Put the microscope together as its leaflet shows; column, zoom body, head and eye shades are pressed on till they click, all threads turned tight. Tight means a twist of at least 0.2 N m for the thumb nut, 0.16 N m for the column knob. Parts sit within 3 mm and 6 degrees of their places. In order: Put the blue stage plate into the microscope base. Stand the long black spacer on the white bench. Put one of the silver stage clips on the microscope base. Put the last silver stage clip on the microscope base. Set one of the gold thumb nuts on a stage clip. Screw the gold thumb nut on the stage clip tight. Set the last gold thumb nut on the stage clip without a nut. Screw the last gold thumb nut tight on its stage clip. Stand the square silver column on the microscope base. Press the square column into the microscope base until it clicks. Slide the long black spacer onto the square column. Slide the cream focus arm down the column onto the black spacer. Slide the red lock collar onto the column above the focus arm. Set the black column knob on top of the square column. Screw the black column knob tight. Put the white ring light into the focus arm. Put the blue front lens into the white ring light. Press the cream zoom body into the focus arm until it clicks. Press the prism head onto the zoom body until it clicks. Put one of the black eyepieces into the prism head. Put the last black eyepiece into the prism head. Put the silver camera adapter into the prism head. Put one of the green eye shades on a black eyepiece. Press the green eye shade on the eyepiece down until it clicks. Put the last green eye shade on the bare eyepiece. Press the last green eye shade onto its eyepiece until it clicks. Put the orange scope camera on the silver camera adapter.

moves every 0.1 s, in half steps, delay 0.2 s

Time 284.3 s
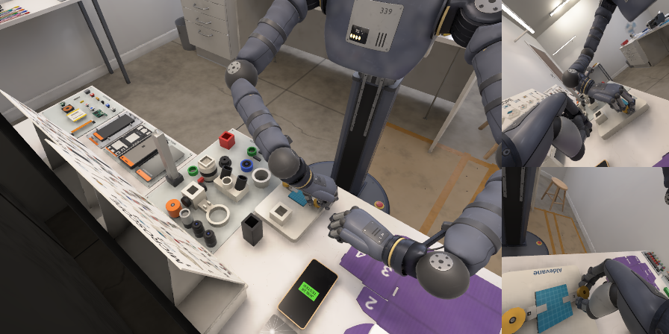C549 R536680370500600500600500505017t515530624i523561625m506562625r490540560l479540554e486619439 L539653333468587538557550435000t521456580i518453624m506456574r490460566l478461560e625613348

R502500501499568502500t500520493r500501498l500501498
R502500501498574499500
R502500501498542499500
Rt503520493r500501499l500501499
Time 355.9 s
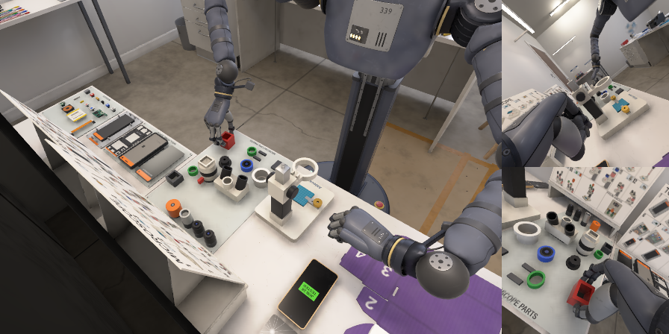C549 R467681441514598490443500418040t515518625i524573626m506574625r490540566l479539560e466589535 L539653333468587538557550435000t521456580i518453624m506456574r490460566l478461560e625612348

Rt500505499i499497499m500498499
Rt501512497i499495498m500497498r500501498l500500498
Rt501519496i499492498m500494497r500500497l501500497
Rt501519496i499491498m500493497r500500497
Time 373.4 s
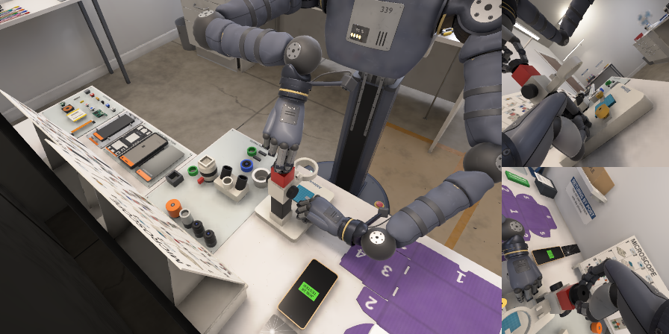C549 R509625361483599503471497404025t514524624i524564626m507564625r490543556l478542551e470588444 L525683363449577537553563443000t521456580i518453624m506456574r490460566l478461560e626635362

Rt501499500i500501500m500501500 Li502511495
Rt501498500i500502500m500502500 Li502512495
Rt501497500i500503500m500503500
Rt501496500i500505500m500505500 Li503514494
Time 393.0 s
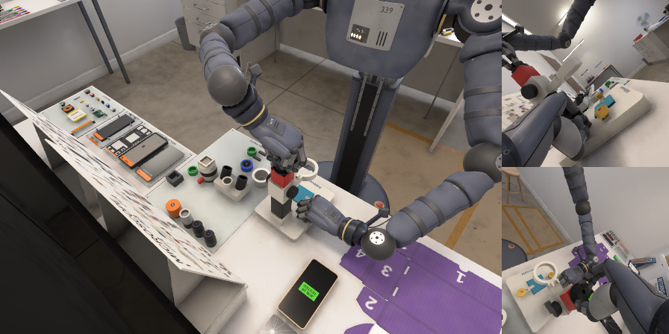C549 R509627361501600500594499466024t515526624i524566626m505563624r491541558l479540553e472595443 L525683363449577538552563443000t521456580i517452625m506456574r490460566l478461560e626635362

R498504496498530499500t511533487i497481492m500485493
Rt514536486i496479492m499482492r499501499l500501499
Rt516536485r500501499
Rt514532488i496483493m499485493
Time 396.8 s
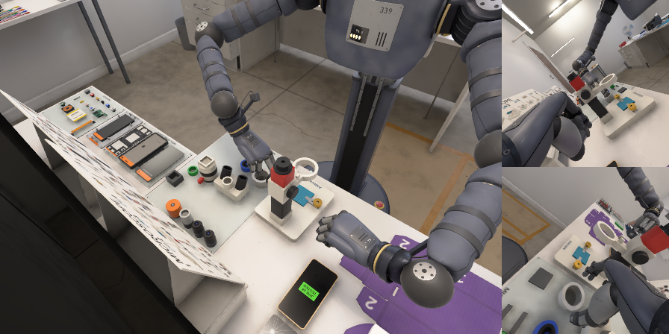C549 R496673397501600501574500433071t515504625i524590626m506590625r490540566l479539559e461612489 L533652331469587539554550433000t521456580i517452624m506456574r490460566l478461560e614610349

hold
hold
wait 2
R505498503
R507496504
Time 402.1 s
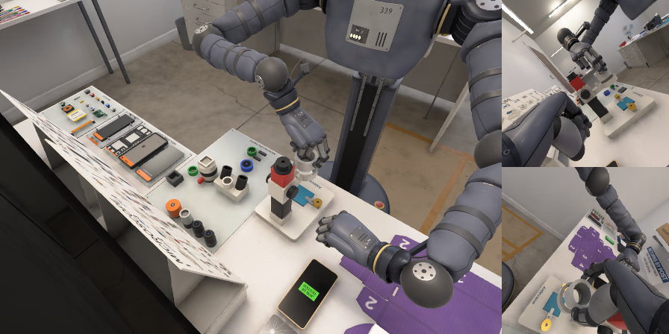C549 R526640379500600500572500431052t516511624i524578625m506578625r490543556l478541551e464603461 L533653331469586539554550433000t521456580i517452624m506456574r490460566l478461560e614611349

R502514504
R502514504
hold
R502504501500502500500
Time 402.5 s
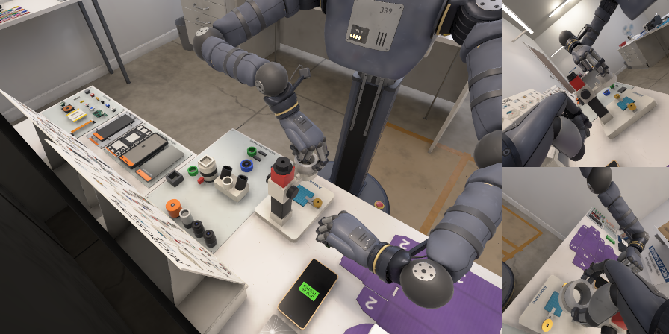C549 R526643379500600500572500431052t516511624i524578625m506578625r490543556l478541551e464605461 L533653331469587539554550433000t521456580i517452624m506456574r490460566l478461560e614611349

R502500501
hold
hold
hold
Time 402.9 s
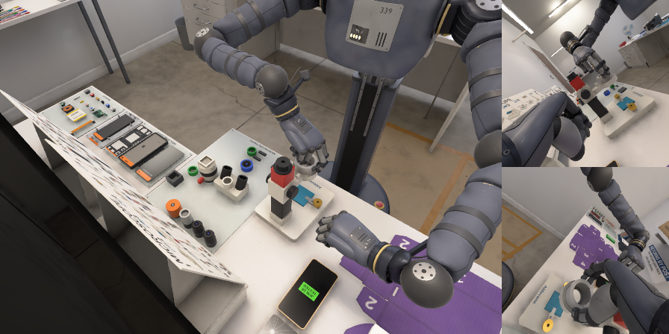C549 R526644379500600500572500430052t516511624i524578625m506578625r490543556l478541551e464605461 L533653331469587539554550433000t521456580i517452624m506456574r490460566l478461560e614611349

R501514503
R501526503t500514499i499493500m500493499
R501522503t500505500i500498500m500498500
Rt500499500i500501500m500501500
Rt500498500i500502500m500502500
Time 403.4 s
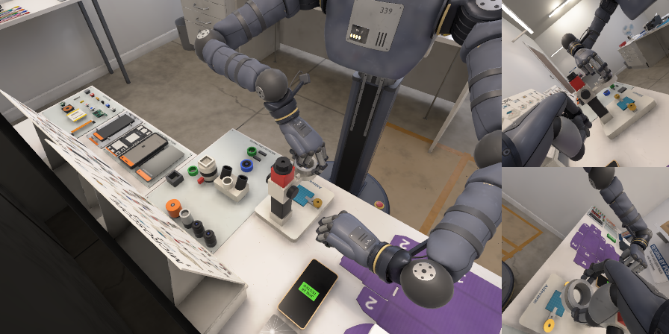C549 R526648379500600500572500430053t515511624i524578626m506578625r490543556l478541551e465607461 L533653331469587539554550433000t521456580i517452624m506456574r490460566l478461560e614611349

Rt500497500i500503500m500503500
Rt500496500i500504500m500504500
Rt500495500i500508500m500508500r500499504l500500503
Rt500497500l500499503
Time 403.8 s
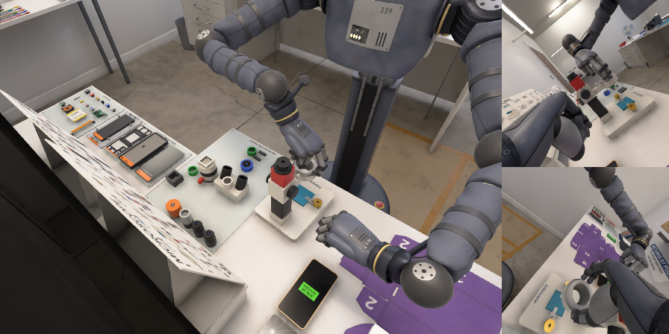C549 R526648379500600500572500430058t515508625i524581626m506581625r490543556l478541551e465607462 L533653331469587539554550433000t521456580i517452624m506456574r490460566l478461560e614611349

Rt500499500i499505500r500498507l501498506
Rr500499504l500499504
Rl500500503
Rr500500502l500500502
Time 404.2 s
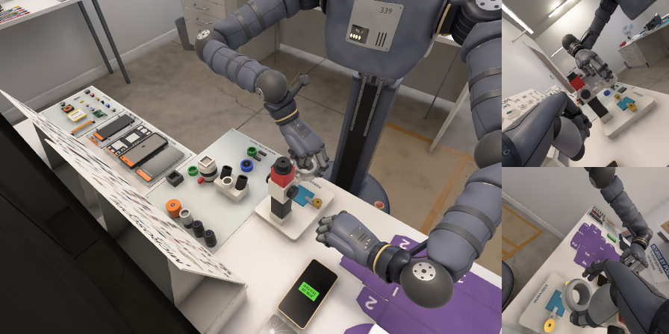C549 R526648379500600500572500430069t515504625i524588626m506588625r490541561l479540556e465607462 L533653331469587539554550433000t521456580i517452624m506456574r490460566l478461560e614611349

hold
Rr500500502
Rr500500502l501500501
R503498502t500504500i500497500m500496500l501499501
R501476503t500505500i500496500m500495500
R495454509m500495500
R470460531t500504500i500496500m500495500
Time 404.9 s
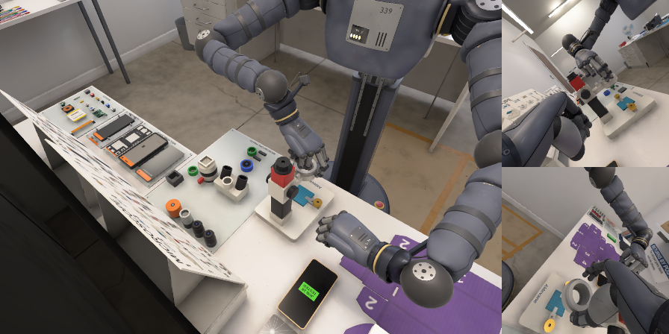C549 R526648379500600500572500430068t515505625i524588626m506588626r490541565l479539559e465607462 L533653331469587539554550433000t521456580i517452624m506456574r490460566l478461560e614611349

R443482555500502500500t500504500i500496500m500497500
R427506566500504500500t500501500i500500499m500499500
R423522569500504500500t500508500i500497500m500495499r500500499l500501499
R427532566500504500500t500502500i500499500m500498500r499500500l500501500e486496587
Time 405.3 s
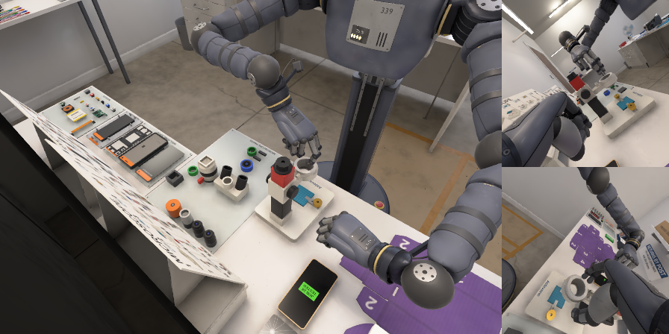C549 R519640384500600500571500430056t515511625i523583626m506581626r490541566l479539559e461603468 L533653330469586539554550433000t521456580i517452624m506456574r490460566l478461560e614611349

R429538565500504500500t500511499i500494500m500495499r500500499l500500499
R431546562502504501500t500498500i500499500m500503500r500500501l500500501
R432552560502504501500m500503500
R438564554500506500500i500502500l500500501
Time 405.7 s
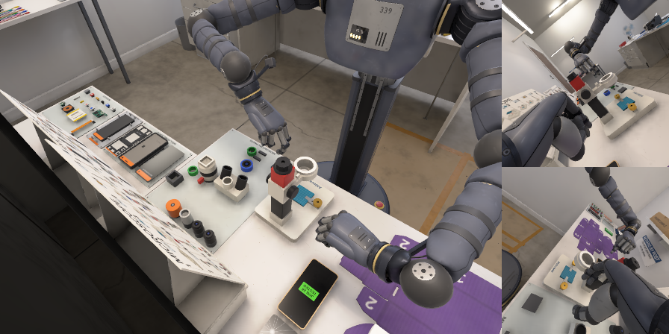C549 R503646398500600499569499427048t515516624i523580625m506578625r490540565l479539559e457602489 L533652331469586539554550433000t521456580i517452624m506456574r490460566l478461560e614610349

R447574548
R459586539500504500500
R472590528
R485584517502502501500
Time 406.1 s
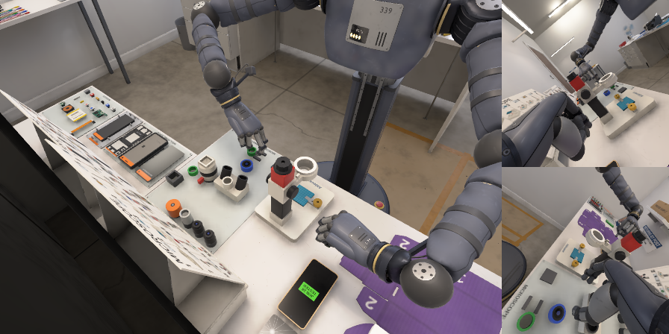C549 R489659409500600500566499425052t515513625i523580625m506581625r490540566l479539560e458603504 L533652331469587539554550433000t521456580i517452624m506456574r490460566l478461560e614610349

R496568507
R501538503
hold
R502500501
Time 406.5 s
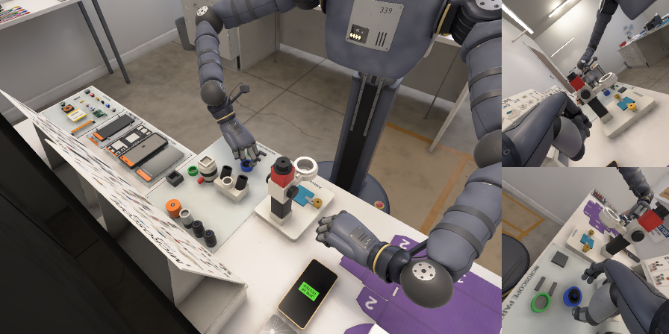C549 R485676412501600500565500424052t515513625i523581625m506581625r490540566l478539560e460608506 L533653331469587539554550433000t521456580i517452624m506456574r490460566l478461560e614610349

R502500501
hold
hold
R503514502e498504487
R503526502t500505500i500496500m500496500
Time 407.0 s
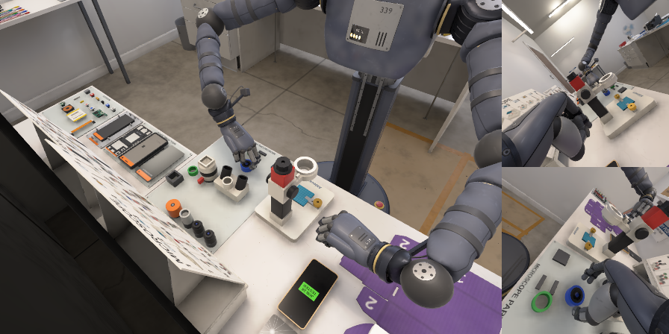C549 R485678412500600500565500424052t515513625i523581625m506581625r490540566l479539560e461609506 L533653331469587539554550433000t521456580i517452624m506456574r490460566l478461560e614610349

R502528501497500501500t500506500i500495500m500495500
R502526504i500495500m500495500 L502500504
R502516504t500505500i500495500m500495500
Ri500495500m500495500
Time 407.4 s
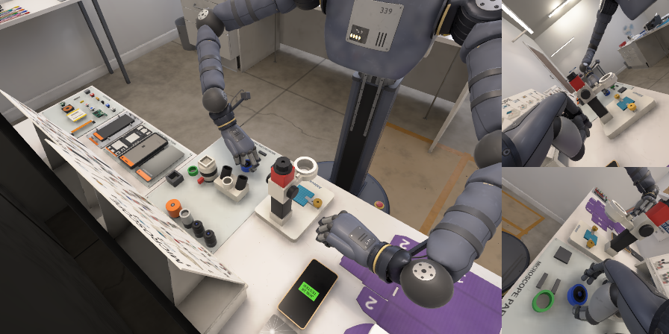C549 R485682412500600500565500424046t515517625i523578625m506578625r490540566l479539560e461610506 L533653331469587539554550433000t521456580i517452624m506456574r490460566l478461560e614611349

Rt500504500i500495500m500495500
Rt499500500i501500500m500495500
Rt500504499i500499500m500499500
R502502501t500510498i499496499m500498499r500500498l500500498
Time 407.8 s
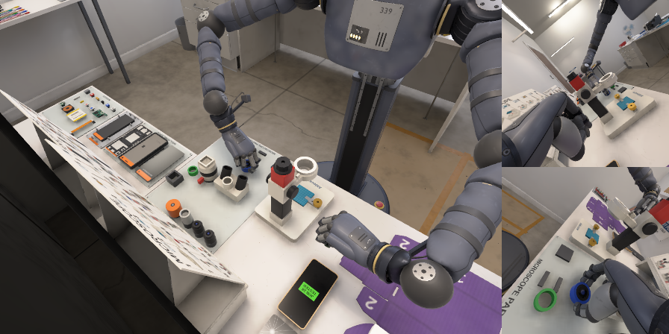C549 R485684412500600499565499424037t515520625i524573626m506572625r490540566l479539560e461611506 L533653330469587539554550433000t521456580i517452624m506456574r490460566l478461560e614611349

Rt501515497i499494499m500496498r500500497l501500497
Rt501510498i499495499
Rt501510498i500494499m500495499r500500497l501501497
Rt501511498r500500497
R502496501l500500498
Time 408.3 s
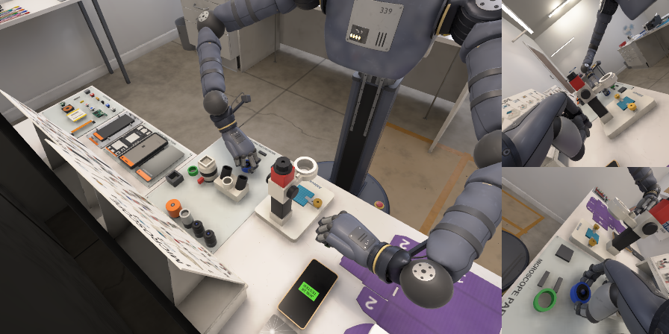C549 R485684412500600499565499424035t515522624i524572625m506572625r490540563l479539557e461611505 L533653330469587539554550433000t521456580i517452624m506456574r490460566l478461560e614611349

R504472500500504500500i499494499m500494498r500500497l500500498
R509442496500508500500t501512498l500500498
R521420484500514500500r500501497l500501498
R535412472500518500500t501513498i499493499l500501498
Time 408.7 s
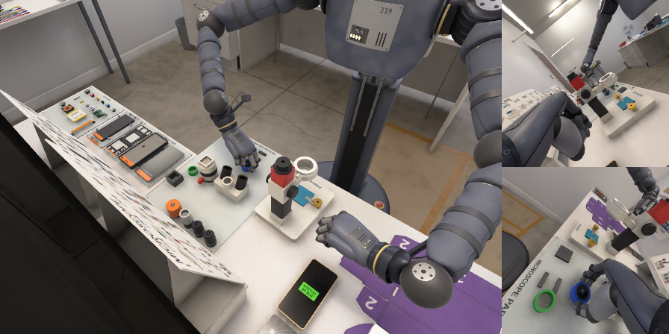C549 R485681412500600499564499424035t515522624i524572625m506572625r490540560l479540555e461610506 L533653330469587539554550433000t521456580i517452624m506456574r490460566l478461560e614611349

R548416461500522500500t501515497m500493498r500501498
R557424454500526500500l500501498
R562430448500530500500r499501499
R566434446500532500500i499492498
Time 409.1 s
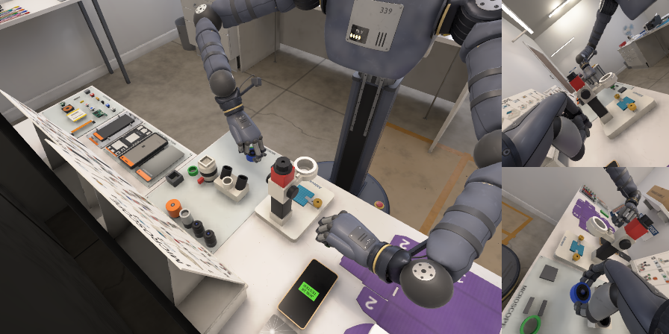C549 R492664407500600499554499416035t515522624i524572626m506572625r490541557l478541552e459606504 L533653331469587539554550433000t521456580i517452624m506456574r490460566l478461560e614611349

R567438444500532500500e500506409
R567440444500530500500
R569442445500528500500
R570446444500526500500
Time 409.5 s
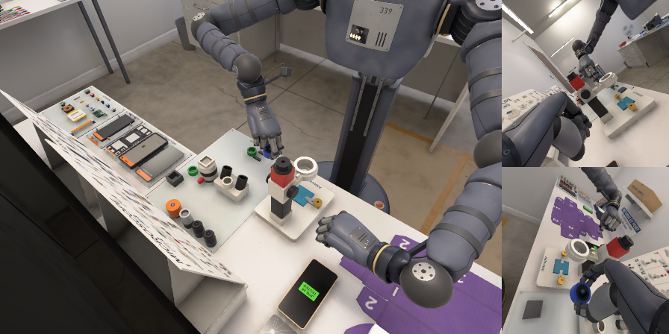C549 R505650395499600499535500406035t515522624i524572625m507571625r490542556l478542551e458607490 L533653330469587539554550433000t521456580i517452624m506456574r490460566l478461560e614610349

R573458443500522500500
R569476445500518500500
R546508464500512500500
R520532486
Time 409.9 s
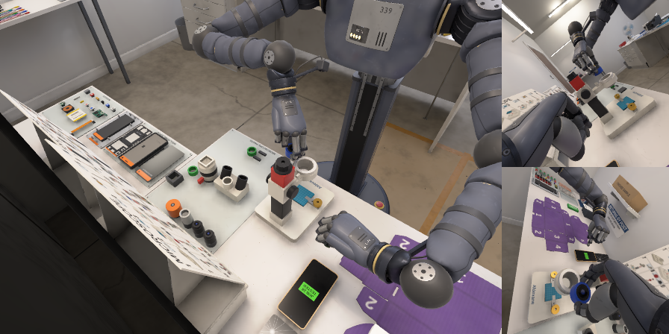C549 R520638383499600500516500401035t515522624i524572625m507571625r490542556l478542551e463607467 L533653330469587539554550433000t521456580i517452624m506456574r490460566l478461560e614610349

R503530502
R500512504
R501502503
hold
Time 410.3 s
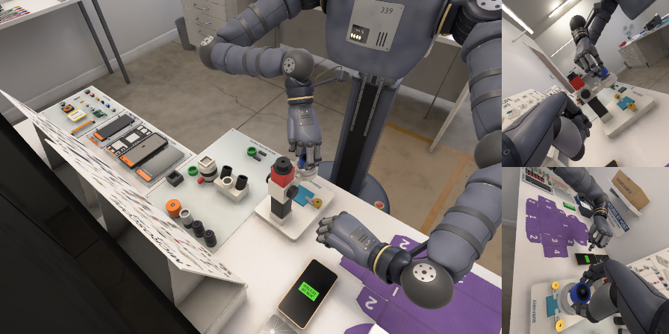C549 R526642378499600500511500401035t515522624i524572625m507571625r490542556l478542551e467611459 L533653330469587539554550433000t521456580i517452624m506456574r490460566l478461560e614610349

hold
hold
hold
hold
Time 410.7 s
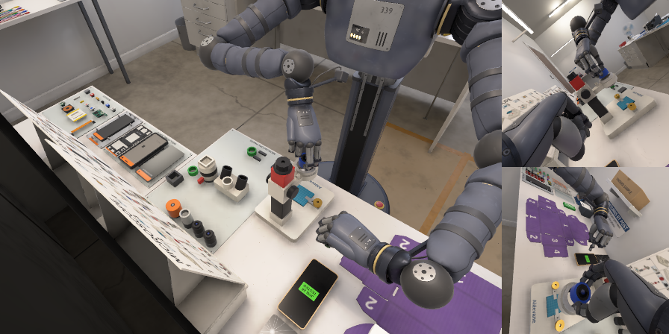C549 R526642378499600500511500401035t515522624i524572625m507571625r490542556l478542551e467611459 L533653330469586539554550433000t521456580i517452624m506456574r490460566l478461560e614610349

hold
R500506504
R498510508499500497500t502515497i499493499m499493498r500501499
R499510506
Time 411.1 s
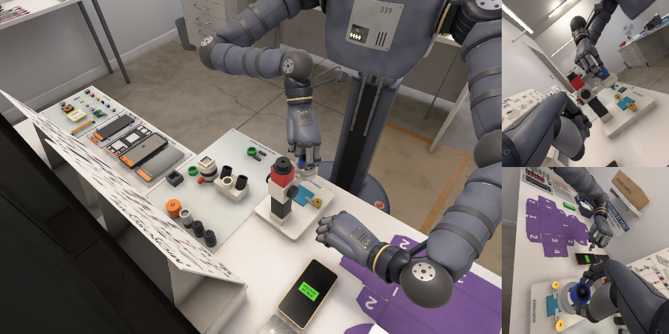C549 R526642378499600500511500401035t515522624i524572625m507571625r490542556l478542551e467611459 L533653330469587539554550433000t521456580i517452624m506456574r490460566l478461560e614610349

R500508504
R502514504
R503518502e500502500
R502514501
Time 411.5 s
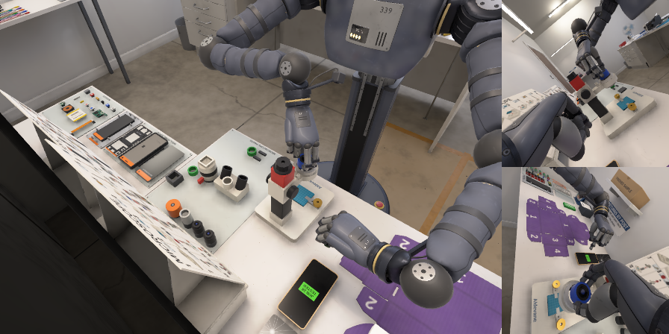C549 R525644379501600499511499401035t516522624i524572626m506571625r490543556l478542551e467612461 L533653331469587539554550433000t521456580i517452624m506456574r490460566l478461560e614610349

hold
hold
hold
hold
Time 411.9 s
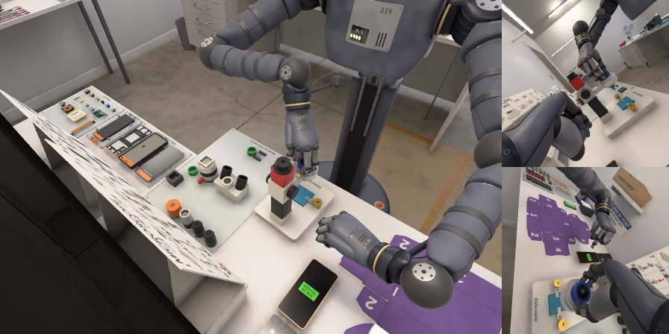C549 R525646379500600499511499401035t516522624i524572626m506571625r490543556l478542550e467612462 L533653330469587539554550433000t521456580i517452624m506456574r490460566l478461560e614611349

Rt501507499i500496499m500497499
Rt501500500i500499500m500499500
Rt500499500i500502500m500502500
Rt500498500i500503500m500503500
Rt500497500i500504500m500504500
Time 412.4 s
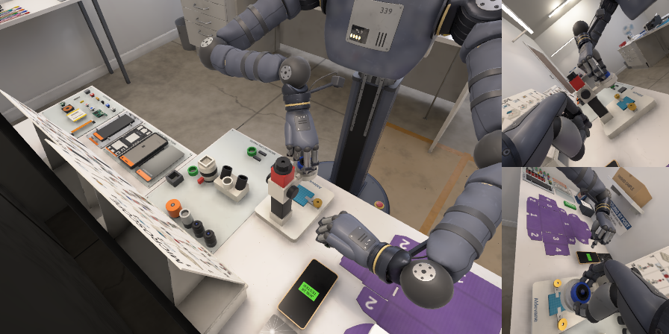C549 R525646379500600499511499401037t516520625i524572626m506572625r490543556l478542550e467612462 L533653330469587539554550433000t521456580i517452624m506456574r490460566l478461560e614611349

Rt499493500i500506500m500506500r500499502l500499501
Rt499495500r500497503l501498505
Rr500498506l500499504
Rr500499504l501498504
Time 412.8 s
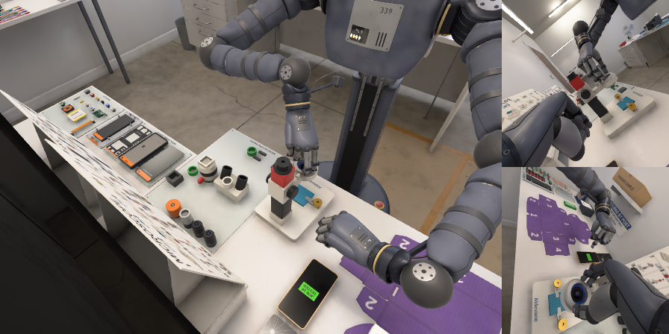C549 R525646379500600499511499401047t516515625i524578626m506577625r490542557l478541551e467612462 L533653330469587539554550433000t521456580i517452624m506456574r490460566l478461560e614611349

Rl500499504
Rr500500502l501499504
Rr500500502
Rr500500502
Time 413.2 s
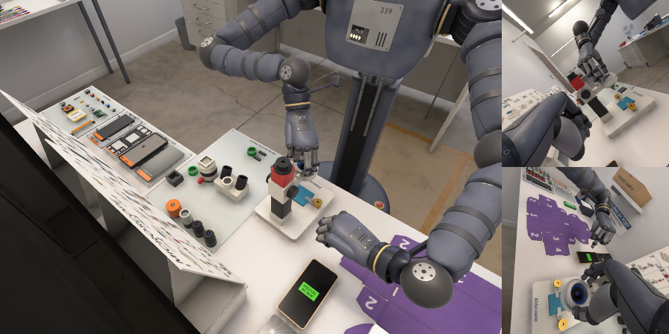C549 R525646379500600499511499401051t515514625i524580626m506579625r490540562l478539557e467612462 L533653330469587539554550433000t521456580i517452624m506456574r490460566l478461560e614611349

Rr500500502l500500501
Rr500500502
R502486504t500492500i500508500m500509500r500500502
R502460504t500491500
R495434504500502500500
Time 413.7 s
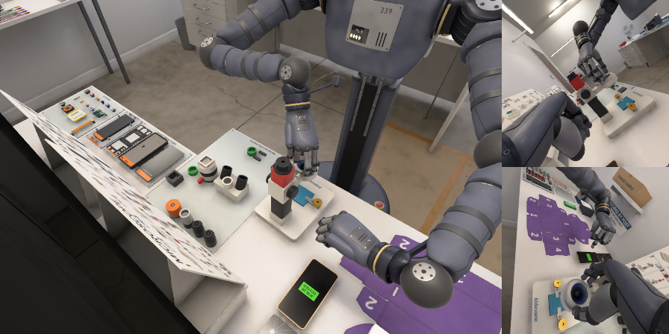C549 R525646379500600500511499401051t515514625i524580626m506580625r490540565l478539559e467612462 L533653330469587539554550433000t521456580i517452624m506456574r490460566l478461560e614611349

R483418509
R462428517502502501500
R434454529502504501500
R414488536500504500500
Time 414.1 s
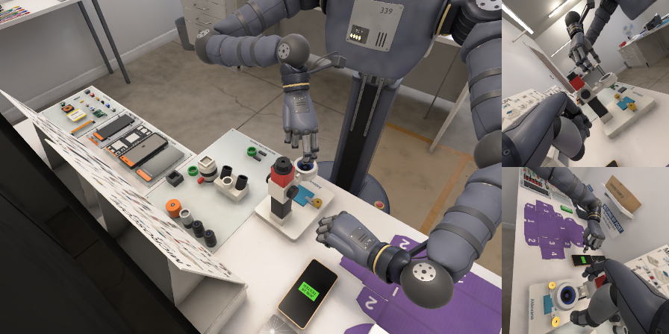C549 R523631380500600499510499401068t515505625i524588626m506588625r490540566l478539559e465606460 L533653330469586539554550433000t521456580i517452624m506456574r490460566l478461560e614611349

R408518539500504500500
R411538538500504500500
R414546536500506500500e489502582
R415548534500506500500
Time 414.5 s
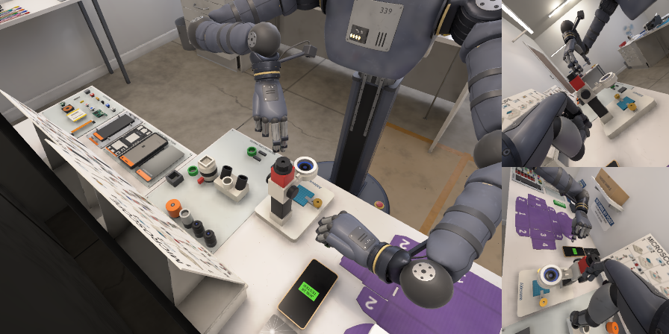C549 R504630387500600500507500400068t515505625i524588626m506588625r490540566l478539559e459602474 L533653331469587539554550433000t521456580i517452624m506456574r490460566l478461560e614611349

R415550534500506500500
R414550536500506500500
R414550536
R415550534500504500500
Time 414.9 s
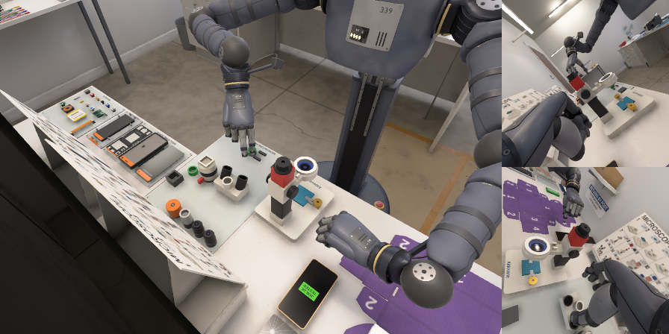C549 R486640393501600500503500400068t515505625i524588626m506588625r490540566l478539559e457603492 L533653330469586539554550433000t521456580i517452624m506456574r490460566l478461560e614610349

R417550535500506500500
R417552535
R418554533501504503500
R433554528
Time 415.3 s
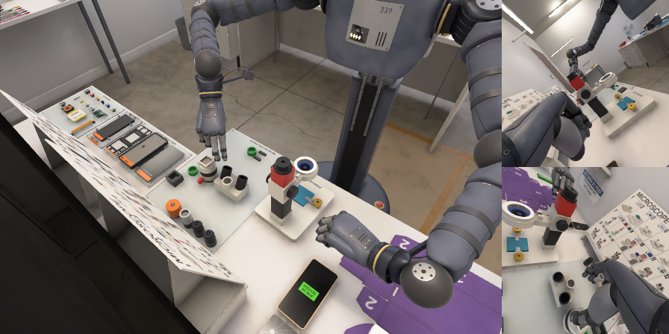C549 R467651400501600500500500400068t515505625i524588626m506588625r490540566l478539559e458602504 L533653330469586539554550433000t521456580i517452624m506456574r490460566l478461560e614610349

R458552520500502500500
R480538511
R495518504
hold
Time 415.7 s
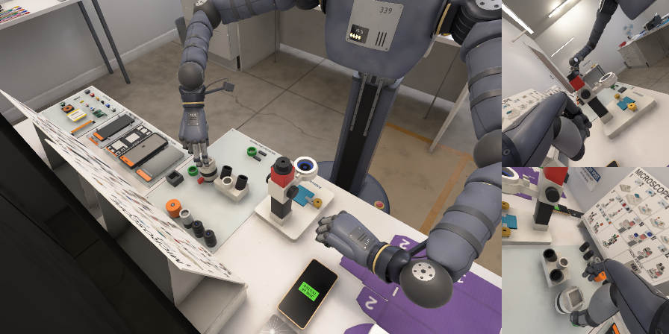C549 R455662405501600500498500400068t515505625i524588626m506588625r490540566l478539559e459603509 L533653331469587539554550433000t521456580i517452624m506456574r490460566l478461560e614610349

hold
hold
hold
R503518502
R503536502
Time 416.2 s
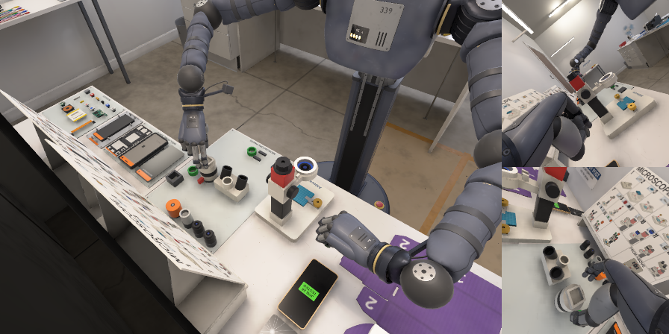C549 R454663405500600500498500400068t515505625i524588626m506588625r490540566l478539559e459604509 L533653330469587539554550433000t521456580i517452624m506456574r490460566l478461560e614610349

R503544502e501516482
R503540502t500503500i500497500m500496500
R502538501t500504500i500496500m500495500
R503534502t500504500i500496500m500495500
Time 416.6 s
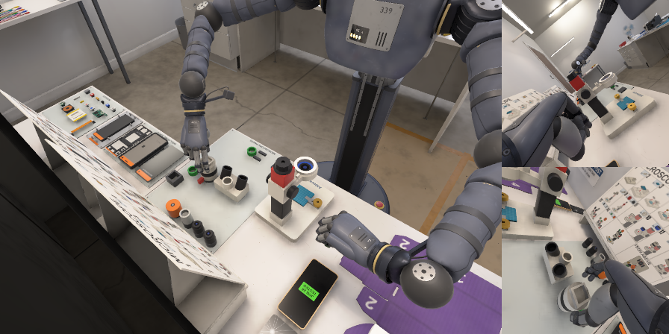C549 R455669405501600500498500400068t515505625i524588626m506588625r490540566l478539559e460605508 L533653330469587539554550433000t521456580i517452624m506456574r490460566l478461560e614610349

R502522504t500504500i500495500m500495500
Rt500504500i500495500m501495500
Rt500504500i500495500m501495500
Rt500504500i500495500m500495500
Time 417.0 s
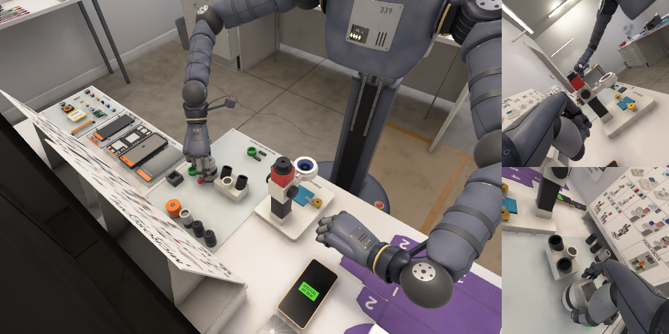C549 R455675405501600500498500400058t515509625i524583626m506582625r490540566l478539559e460608508 L533653330469587539554550433000t521456580i517452624m506456574r490460566l478461560e614610349

Rt500499500i500495500m500498500
Rt500499500i500499500m500499500
Rt500508499i499497499m500496499r500500499l500500499
Rt501517498i499494499m500493498r500500497l501500498
Rt501521497i499490498m500490497l501501497
R502500501r500500497
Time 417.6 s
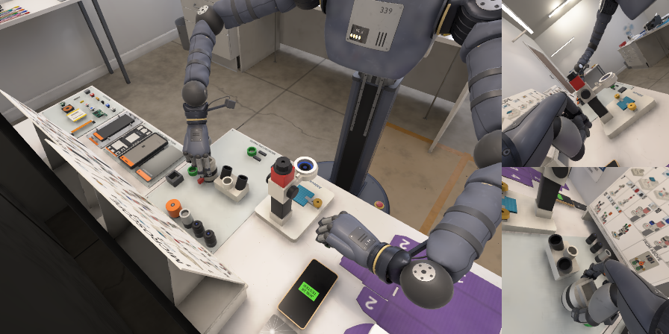C549 R455675405500600500498500400052t515511625i524577626m506578625r490540566l478539559e460608508 L533653330469587539554550433000t521456580i517452624m506456574r490460566l478461560e614610349

R502496501t501521497i499488498m499488497r500500497l501501497 L503494506
R502470501 L499468509499504502500
R502438501r500500497l500500498 L493438517501510503500
R504408500m500490498l500500498 L481418533501514505500
